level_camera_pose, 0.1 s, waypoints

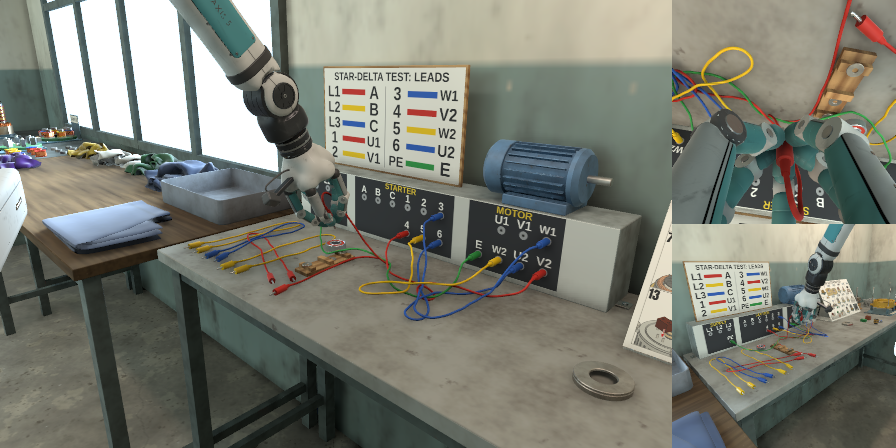R -14 269 878, 36 89 27, -1 -28 96, 6, tips 0 -13 143, 12 -3 145, 7 8 143, -6 8 142, -10 -3 145. Camera 403, 0 31 95, 100 1 0
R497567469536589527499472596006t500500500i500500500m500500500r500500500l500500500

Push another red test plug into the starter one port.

R502567476550577541452485587000t500515490i464506469m490480484r508483487l534510468
